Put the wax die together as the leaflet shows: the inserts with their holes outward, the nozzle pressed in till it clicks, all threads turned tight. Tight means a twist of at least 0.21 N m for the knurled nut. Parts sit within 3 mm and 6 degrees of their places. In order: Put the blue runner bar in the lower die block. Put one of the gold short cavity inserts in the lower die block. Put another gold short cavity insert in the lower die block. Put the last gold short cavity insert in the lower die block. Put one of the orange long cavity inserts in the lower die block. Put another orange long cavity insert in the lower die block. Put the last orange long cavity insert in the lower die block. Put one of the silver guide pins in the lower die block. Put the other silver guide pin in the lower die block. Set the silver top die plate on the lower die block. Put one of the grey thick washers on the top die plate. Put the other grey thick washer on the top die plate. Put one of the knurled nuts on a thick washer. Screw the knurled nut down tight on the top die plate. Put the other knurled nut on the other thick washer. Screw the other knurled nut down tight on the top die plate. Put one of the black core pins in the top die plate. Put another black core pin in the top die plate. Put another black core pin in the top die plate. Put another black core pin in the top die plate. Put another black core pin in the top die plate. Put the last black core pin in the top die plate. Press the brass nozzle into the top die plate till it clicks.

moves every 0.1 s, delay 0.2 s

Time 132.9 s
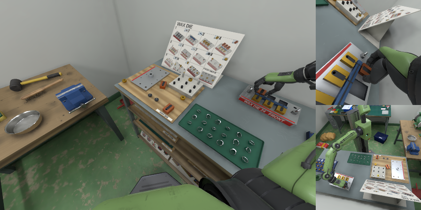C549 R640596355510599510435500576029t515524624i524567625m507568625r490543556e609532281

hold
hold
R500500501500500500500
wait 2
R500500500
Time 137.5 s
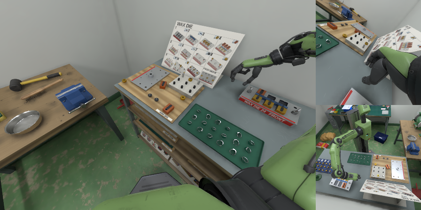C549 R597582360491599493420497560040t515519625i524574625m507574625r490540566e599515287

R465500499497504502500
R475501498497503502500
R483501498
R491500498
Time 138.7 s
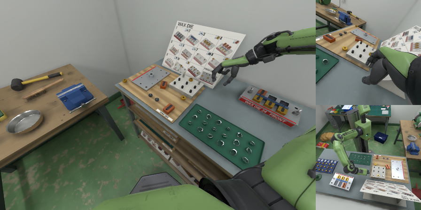C549 R577582360487598488424498565040t515519625i524574625m507574625r490540566e595509288

B500500569
R498499500 B500500575
B500500576
B500500573
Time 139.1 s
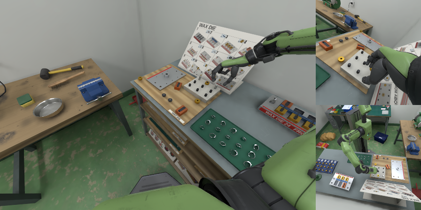C549 R577582360487598488424498565040t515519625i524574625m507574625r490540566e594509289

B500500566
B500500556
R501500500500500500500 B500500543
B500500527
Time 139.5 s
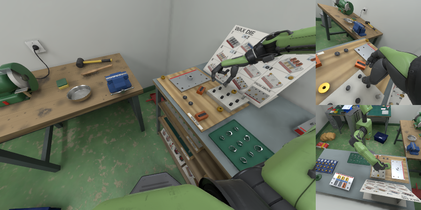C549 R577582360487598487424498565040t515519625i524574625m507574625r490540566e594509288

B500500511
R502500499
hold
hold
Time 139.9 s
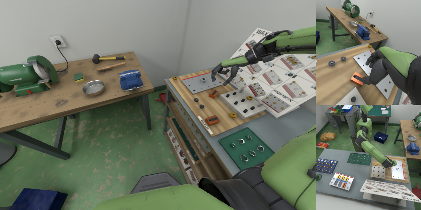C549 R577582360487598487424498565040t515519625i524574625m507574625r490540566e596509286

hold
R499501500t500502500m500499500
R498508498t501504499i500499500m500498499
R497517496t501509499i500497500m499496499r500500499
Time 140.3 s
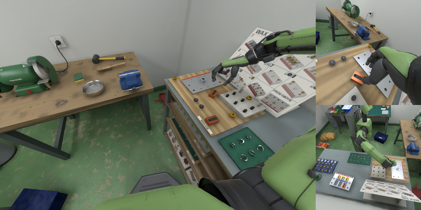C549 R577582360487598487424498565040t515519625i524574625m507574625r490540566e596509286

R496524495499501500500t500501500i500499500m499500500r500500501
R497526495t500498500
R498521496500501500500r500500501
R499515498501501499500
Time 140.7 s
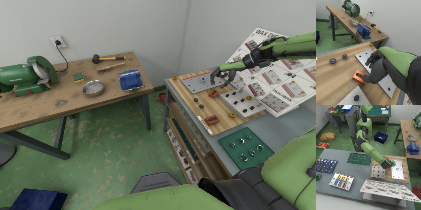C549 R576589358487598487424499565033t515524624i524572625m506571625r490540566e597512287

R499507500
hold
hold
R500500500
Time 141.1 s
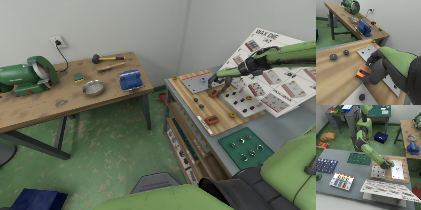C549 R576594358487598488425499566037t515521624i524573625m506573625r490540566e598513287

R500501500t500499500i500501500m501501500
R500506500501501500500
R499510500501501499500
R499512499501502499500
R499511500
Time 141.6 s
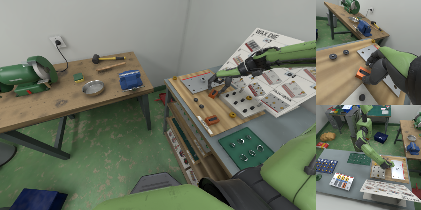C549 R576596358488599489425498567038t515520624i524574625m507573625r490540566e598514287

R500507500500501499500
hold
Rt499498501
hold
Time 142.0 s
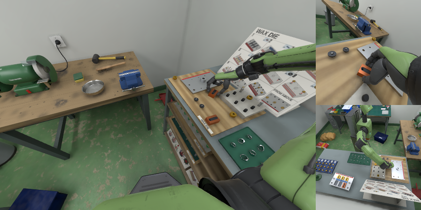C549 R575598358489599489426499568037t516522624i524574625m507574625r490540566e598514288

R500501500t499502500i500496500m500496500
Rt499505500m500495500
Ri500496500
Rt499499500i500496500m500495500
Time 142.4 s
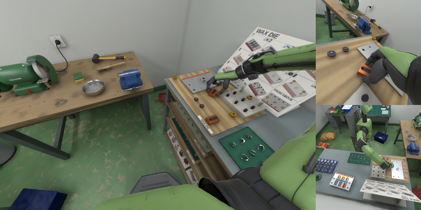C549 R575599358489599489427500568033t516523624i524571625m507571625r490540566e598514288

Rt500503499i500499500m499498499
Rt500511497i499496499m499495498r500500498
Rt501520495i499493498m499493497r500500497
Rt502521494i499492498m500491497
Rt502520495i499491498r500500497
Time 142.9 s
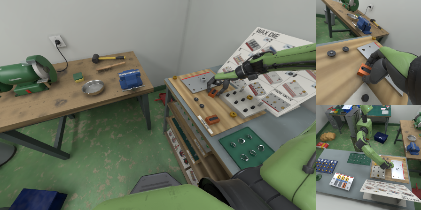C549 R575599358489599489426499568030t515524624i524569625m506569625r490540565e598514288

Rr500500497
hold
Rr500500497
hold
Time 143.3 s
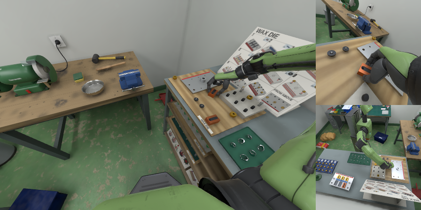C549 R575599358489599489426499568029t515525624i524569625m506569625r490540561e598514288

Rr500501497
hold
hold
R499499500r500501498
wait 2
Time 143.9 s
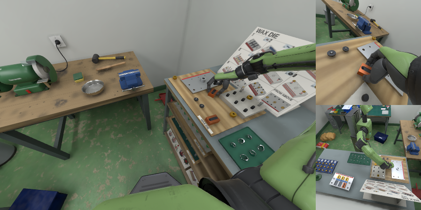C549 R575599358489599489426499568029t515525624i524569625m506569625r490542556e598514288

R500499500
hold
R500497500
R500492500e500493500
R500485500e500485500
R499478500e500478500
R499472499e500476499
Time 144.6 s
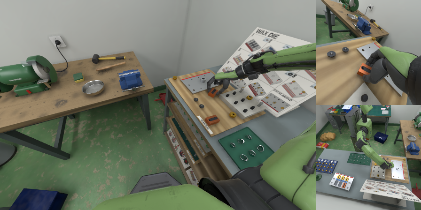C549 R575598358489599489426499568029t515525624i524569625m506569625r490542556e598514287

R500468499e500474499
R500470500e500475499
R500474499e500476500
R499475499e500476500
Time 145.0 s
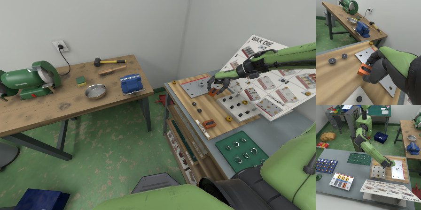C549 R575597358488599489426499568029t515525624i524569625m506569625r490542556e598514287

R500475499e500476500
R500474499e500476500
R500474499e500476500
R499474499e500476500
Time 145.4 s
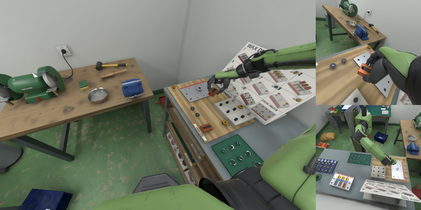C549 R575597358488599489426499568029t515525624i524569625m506569625r490542556e598514287

R499477499e500477500
R499483499e500480501
R500491499e501489501
hold
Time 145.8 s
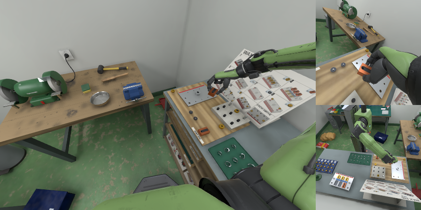C549 R575598358489599489426499568029t515525624i524569625m506569625r490542556e598514287

hold
hold
hold
hold
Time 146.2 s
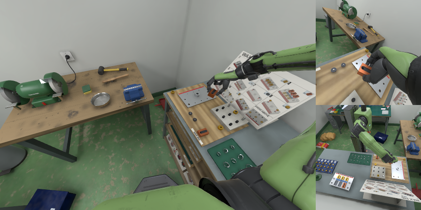C549 R575599358489599489426499568029t515525624i524569625m506569625r490542556e598514287

B496500493
B488500478
B477501458
R502497496 B470502443
R503497495 B467502438
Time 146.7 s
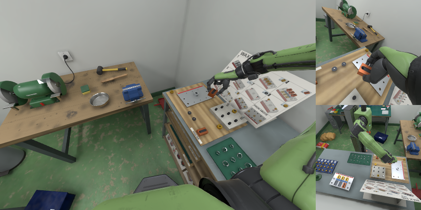C549 R576599358489599488426500568029t515526624i524569625m506569625r490542556e600514283

B469502444
B476501458
B487500478
R497499503
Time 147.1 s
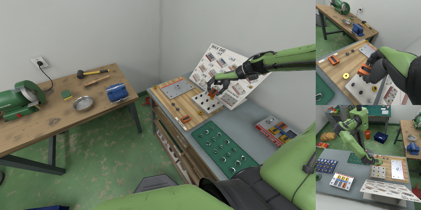C549 R576599358489599489426499568029t515525624i524569625m506569625r490542556e599515286

hold
hold
R499498499
hold
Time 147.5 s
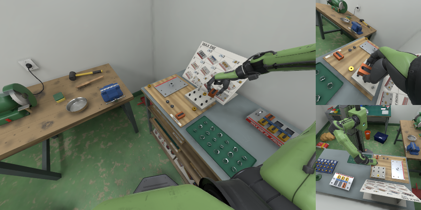C549 R576599358489599489426499568029t515526624i524569625m506569625r490542556e598514287

hold
hold
R502502502502502500500
R506504504505505501500
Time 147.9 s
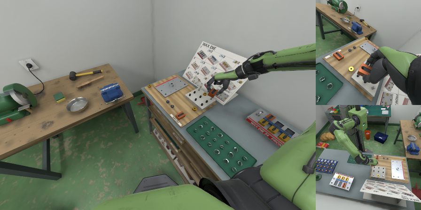C549 R575598358489599489426499568029t515526624i524569625m506569625r490542556e598514288

R509506505508508502500
R511508507510511502500
R513509508511513502500
R514510508512514502500
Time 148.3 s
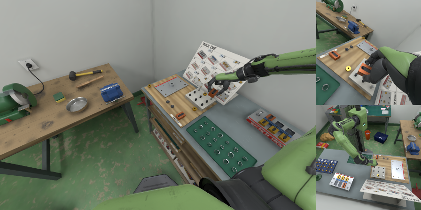C549 R578601360487599498432493573029t515525624i524569625m506569625r490542556e603518283

R515510508512515502500
R515509507512516502500
R515508506512517502500
R514508505511517501500
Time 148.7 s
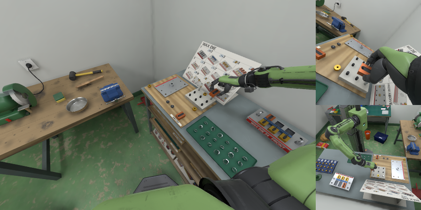C549 R584605364485598517449478583029t515525624i524569625m506569625r490542556e610527275

R514507505510517501500
R514507504509517501500
R515505503509518501500
R515504502508518501500t500519495m499490497r500501500
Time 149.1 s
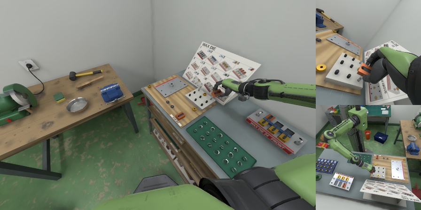C549 R590609367490593534470464588029t516525624i524569625m506569625r490542556e616538267

R515503500507518501500
R515503499506519501500
R516502499506519500500
R516501498505519500500
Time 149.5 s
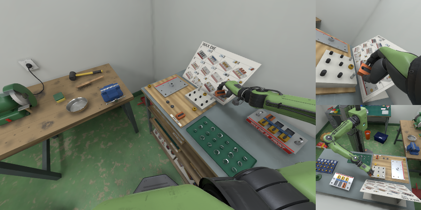C549 R597611368499589545494455589029t515525624i524569625m506569625r490543556e618549260

R517500496505519501500
R518499495504519501500e499526491
R518499494503519501500e498524494
R519499493503520501500e497522497
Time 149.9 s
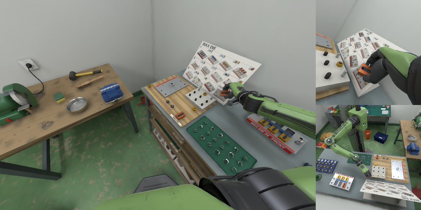C549 R605612367511586550518448584029t515525624i523569625m506569625r490543556e619561255

R519498493503520502500e497524497
R519498492502520502500e496524498
R520498491502519502500e494523499
R520499490501519502500
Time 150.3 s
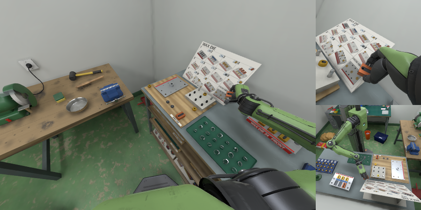C549 R613611364523584549541446573029t514525624i523569625m506569625r490543556e617569254

R520499489501520502500
R520498489501520503500
R520498489501520503500
R520498489500519503500
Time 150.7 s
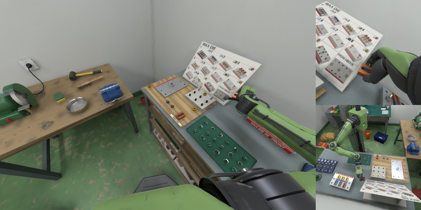C549 R622611360533584542562447558029t514525624i523569625m506569625r490543556e614577254

R520499488500519504500
R520499488500519504500
R520499488501519504500t503519495
R519499488501519505500
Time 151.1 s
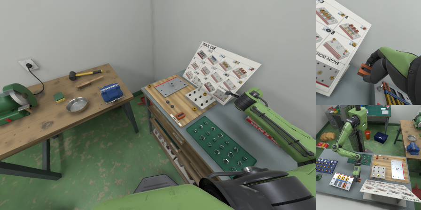C549 R630612355538586533578451538029t514525624i523569625m506569625r490543556e611584257

R519499488501519505500
R518499488500519505500
R518499488500519506500
R518500488501519506500
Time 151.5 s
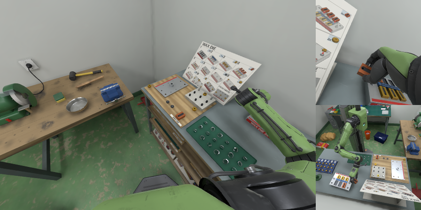C549 R638612350540589523589456515029t516525624i523569625m506568625r490543556e608587262

R518499489502519506500
R518499489502519506500
R518498489502519506500t501520495
R517499488502518505500
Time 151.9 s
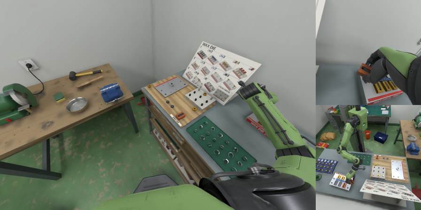C549 R646613345537592514593465490029t516525624i523569625m506568625r490543556e606588268

R517499488502518505500
R518498488503518506500
R518497488503519506500
R518497487503519506500
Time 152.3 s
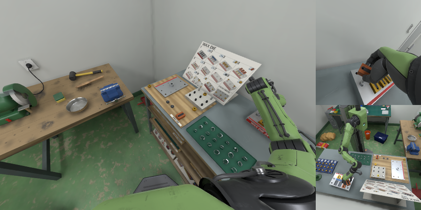C549 R653613340532595508590473465029t515525625i523569625m506568625r490543556e604587273

R517498486504518505500
R517498486504518505500
R517498484504518505500
R517498483504519505500
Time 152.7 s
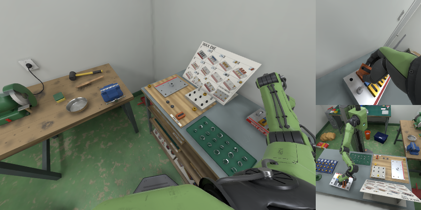C549 R660613335525597505579483441029t515525625i523569625m506569625r490543556e603583279

R515499483504518505500
R513500483504517505500
R510501484503515504500
R507501486502512504500
